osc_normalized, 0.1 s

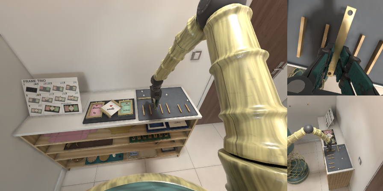R 756 -199 84, 0 0 -100, -4 -100 0, 15. Base. Head -9 40. Camera 133 -13 721, 75 -11 -65, -15 -99 0

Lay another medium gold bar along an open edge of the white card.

[0.021, 0.104, 0.022, 0.001, -0.004, -0.047, 0.99, 0.000, 0.000, 0.000, 0.000, 0.000]
